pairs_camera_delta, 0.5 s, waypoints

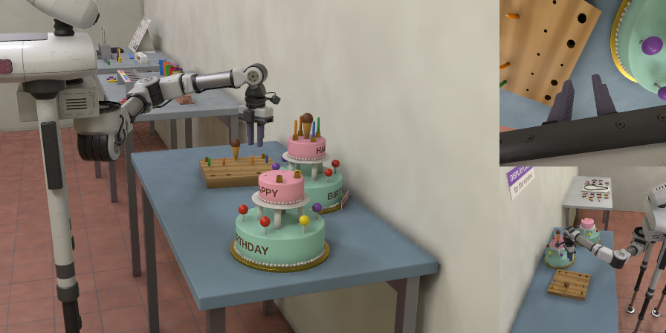R 19 -80 2065, 0 95 30, 78 19 -60, 27. Base. Camera 709, 0 -95 -30

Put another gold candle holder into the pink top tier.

position x=+28 y=-7 z=+194 rotation rx=+0.3 ry=+0.0 rz=-0.1 | base forward=+0 left=+0 turn_left=+0.0
